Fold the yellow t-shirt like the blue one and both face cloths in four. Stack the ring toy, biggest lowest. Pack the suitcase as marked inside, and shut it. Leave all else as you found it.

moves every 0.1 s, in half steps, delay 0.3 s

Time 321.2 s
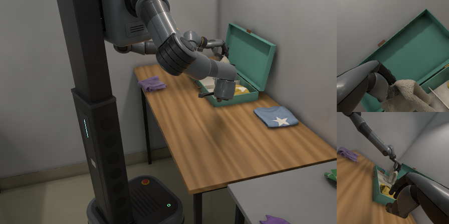C529 R548652561507587550512450586021t517528623i525566624m506565625r486568621e503569460 L569643663548587512416550479004t516464624i524444625m506443626r488455619e438609639

hold
hold
hold
hold
hold
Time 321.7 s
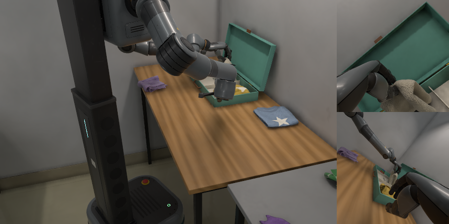C529 R548652561507587550512450586021t517528623i525566624m506565625r486568621e503569460 L573647664548587512416550479004t516464624i524444625m506443626r488455619e443608637

hold
hold
L493506498
L486512496
L479514494
L475514494
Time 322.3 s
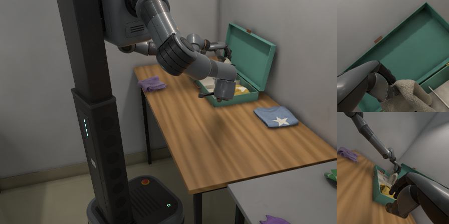C529 R548652561507587550512450586021t517528623i525566624m506565625r486568621e503569460 L573646664548587512416550479004t516464624i524444625m506443626r488455619e443608637

L470514493
L468514492
L468516492
L466520493
L466524493
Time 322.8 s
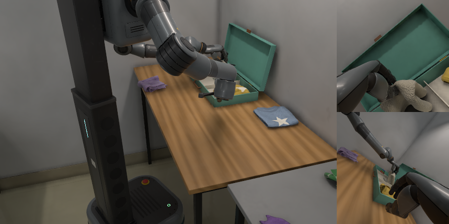C529 R548652561507587550512450586021t517528623i525566624m506565625r486568621e503569460 L567650662548587512416550479004t516464624i524444625m506443626r488455619e437610634

L467524490
L467526490
L468528492
L470528493
L472528493
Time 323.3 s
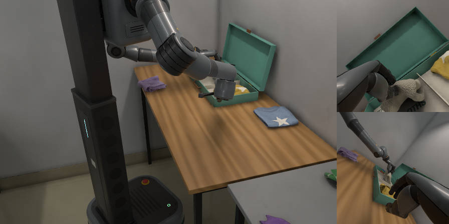C529 R548652561507587550512450586021t517528623i525566624m506565625r486568621e503569460 L558656660548587512416550479004t516464624i524444625m506443626r488455619e429612630

L472528493
L475524494
L475522494
L477520493
L479518494
